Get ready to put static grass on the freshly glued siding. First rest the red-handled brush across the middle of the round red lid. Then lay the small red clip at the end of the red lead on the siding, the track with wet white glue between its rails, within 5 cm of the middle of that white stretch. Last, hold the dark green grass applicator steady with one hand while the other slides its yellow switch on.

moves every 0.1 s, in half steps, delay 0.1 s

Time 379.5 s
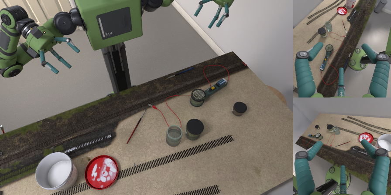C557 R427630368571554455461477411102e345656394 L556632421448565445415457531102e571633510

hold
R500504500 L500504500e500504500
R500516500e500516500 L500516500e500516500
R500534500e500534500 L500534500e499532502
R500552500e503554500 L500552500e496538509
R500562500e506566499 L500562500e489532517
R500560500e506564499 L500560500e491534516
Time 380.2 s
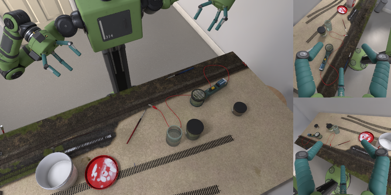C557 R427635368571554455461477411102e345661394 L556637421448565445415457531102e571637510

R500554500e503556500 L500554500e496540509
R500546500e500546500 L499548502e499546502
R500546500e500546500 L500546500e500546500
R500546500e500544500 L500546500e500546500
R500544500e497544500 L500544500e501548498
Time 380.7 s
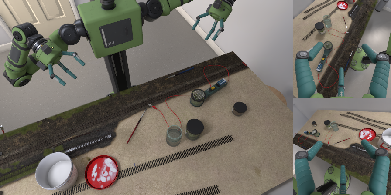C557 R427648368571554455461477411102e346674394 L556649421448565445415457531102e570645512

R500540500e494536501 L500540500e504556491
R500528500e492522501 L500528500e510564480
Le511546483
hold
hold
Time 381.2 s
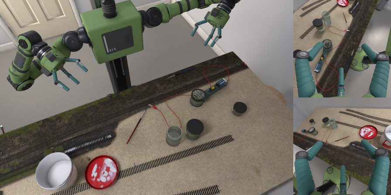C557 R427655368571554455461477411102e345681394 L556657421448565445415457531102e571658509

hold
hold
hold
R521498506499502504460
R538496513498502506460
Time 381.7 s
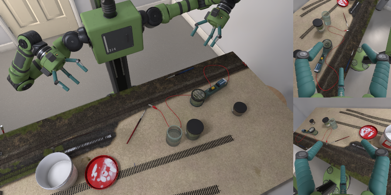C557 R427655368571554455461477411102e345680394 L556656421448565445415457531102e571658509

R545496517498504509460e469400521
R539498515499504504460e492432501 Le499500502
R533498510499504504471e520466467
R531498509499502504500e545492441
R534498508498502506500e558494431
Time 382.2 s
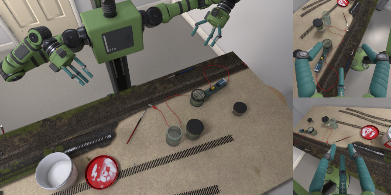C557 R435655371567557452460474412029e345666392 L556656421448565445415458531102e571658509

R536498509498502506500
R555500517496506512500
R580504523494512518500 L500500503
R602512528489518527500e670402406
R609522525486522532500e668374442
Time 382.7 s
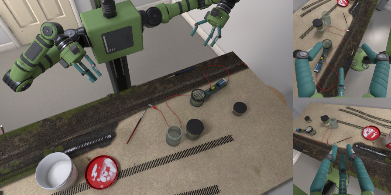C557 R445655374561561449459469414029e361662377 L556656421448565445415458531102e571657510

R600530523483524535500e651366477 Le502506497
R588536519485524536500e646378500
R577542511488524536500e635396517
R570548500489524537500e627412528
R563556493492522537500e616430536
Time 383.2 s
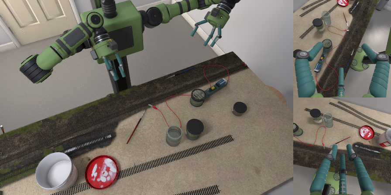C557 R467661379533567433456449426029e396636371 L556656421448565445415458531102e571658510

R560562488497522538500e610442541
R552568482499522537500e605458544
R548574474501522538500e602470545
R543582467504522538500e599482545
R539588462508522536500e597496544
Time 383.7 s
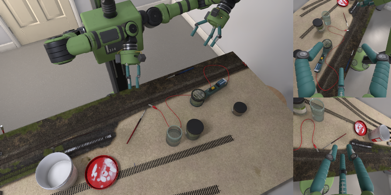C557 R479674375500568427461433437029e421623380 L556657421448565445415458531102e571658510

R533590460510522533500e588522529
R526592462512518527500e577548511
R518588466511514521500
R509582472510508513500
R500568477
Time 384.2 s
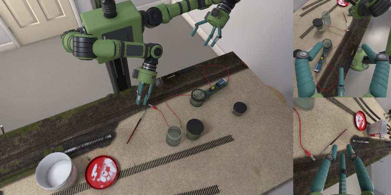C557 R486693367471568433468427439029e440628386 L556657421448565445415457531102e571658510

R497552485
R494534491
R498518496500500500500
hold
hold
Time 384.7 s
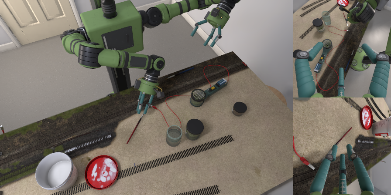C557 R486704363468569435469428438029e443635384 L556657421448565445415457531102e571658510

hold
R498500499 L500500500
R493510490
R487522475
R481538463
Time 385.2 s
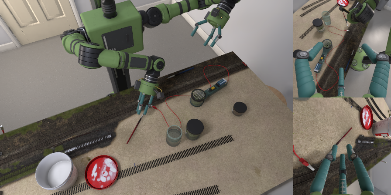C557 R485705362468569435469428438029e443635383 L556657421448565445415457531102e571658510

R477546455
R477550460
R481546468
R489538482
R494528488
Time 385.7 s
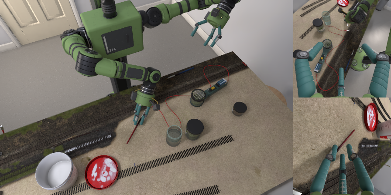C557 R481715354468569435469428438029e440640379 L556657421448565445415457531102e571658510

hold
hold
R499516494
hold
hold
R499514494503500500479
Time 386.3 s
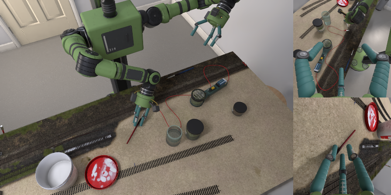C557 R481716353468569435469427439029e440642378 L556656422448565445415458531102e571658510

hold
hold
hold
hold
hold
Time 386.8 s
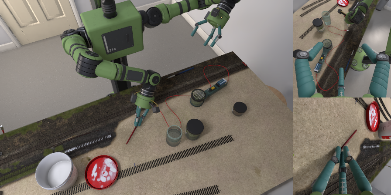C557 R481717353468569435469428438009e440642378 L556657421448565445415457531102e571658510

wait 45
R498494499
R498480499
R498462499
R500452500
R502452501
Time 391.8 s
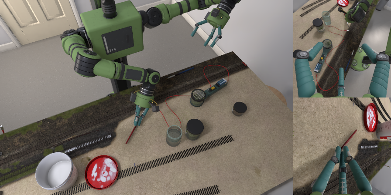C557 R480713353468570436469428438010e439640378 L556657421448565445415457531102e571658510

R500460500
R500476500
hold
R500498500
hold
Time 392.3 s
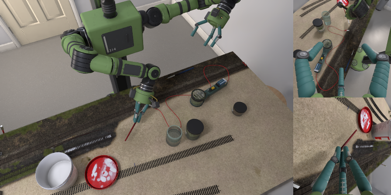C557 R480707353468570436469428438010e437636379 L556657421448565445415457531102e571658510

hold
R496488492500492500500
R489478482500484500500
R473476457500474500500
R456486436501468498500
R441496412503460500500
R434500402503456500500e372488473
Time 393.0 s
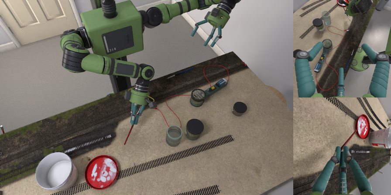C557 R477703347477570432478428434010e428632376 L556657421447565445415457531102e571658510

R430502394502454501500e364500477
R429502395500454500500e356524478
R430502397501454498500e348550482 Le501502498
R429504396501454498500e352560493
R429504395500456500500e372554506
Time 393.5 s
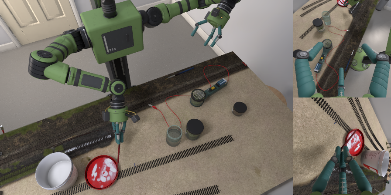C557 R462704324501571429502429429010e397635371 L556657421447565445415457531102e571657510

R431504400500458500500e390554512
R439508411500462500500e418548513
R448514423500466500500
R463528447499474502500
R477540467499484502500
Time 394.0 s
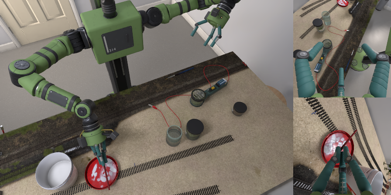C557 R446706301525571434524430433010e373647373 L556656421448565445415457531102e571658509

R491542486
R496534495500498500500
R500520500
hold
hold
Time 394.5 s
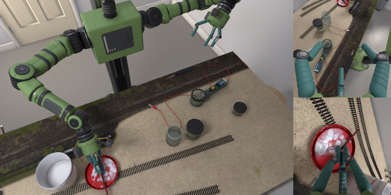C557 R444712298528571436528430434010e373651372 L556657421448565445415457531102e571658509

hold
R502502501502500501511
R500498500
R500490500
R502476501498500499500
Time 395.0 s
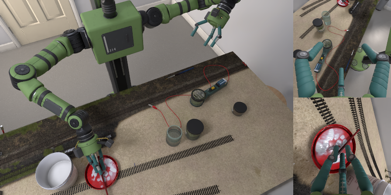C557 R444713298528572436528430434021e373651372 L556657421448565445415457531102e571658509

R505460506494498498500
R514450518489498494500
R529462545480496493500
R549484575477496490500
R566508595476494489500e498520496
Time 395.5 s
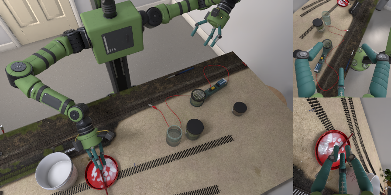C557 R447705303531565431527424440021e370649374 L556657421448565445415457531102e571658509

R575516603478494489500e518524486
R582518603482492491500e537522478
R587512601486490492500e552518474
R592502597489488494500e566508472
R593498596494486495500e579502475
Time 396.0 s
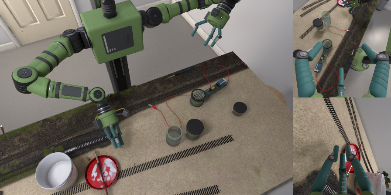C557 R464707326539552424524415454021e375654371 L556657421448565445415458531102e571657510

R597490594497484498500
R596488595500482500500
R587480601503480502500
R573478609506480505500e576474495
R550470616510478507500e560464503
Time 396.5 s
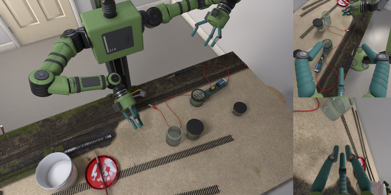C557 R485705347549551429529414458021e393653366 L556657421448565445415457531102e571657510

R530468623513478510500e545454507
R503464625516478512500e522450511
R486464625516480515500e513446512
R474472616518480516500e511450518
R476486605517482518500
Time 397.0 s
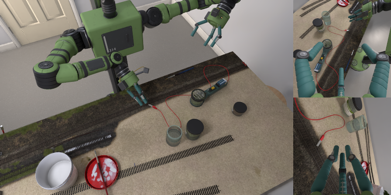C557 R488697377555563445545423455021e403641368 L556657421448565445415457531102e571658510

R486512578513486515500
R498534549510490510500
R507546520506494505500
R508542503
R505526496
